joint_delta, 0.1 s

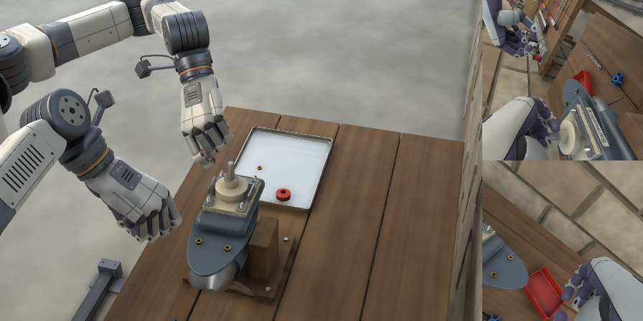R joints 117 39 -92 125 -100 91 -89, 462 -103 288, -1 0 -100, 99 -10 -1, 5, tips 17 33 106, 18 61 108, 6 44 74, -10 40 66, -21 39 60. L joints 86 57 -69 117 95 -61 -37, 511 136 257, 45 -1 -89, -1 100 -2, 25, tips 16 -19 107, 16 -75 107, 7 -44 74, -10 -40 66, -21 -39 60. Torso joints 605. Base. Camera 767 -799 1012, -18 76 -62, 98 20 -3

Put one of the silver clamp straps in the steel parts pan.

R500499500500500500501499t500500501i501500500m500500500r500500499l500500500 L490466495504486508474501t500500501i500500500m500500500r500500500l500499500 B500500500
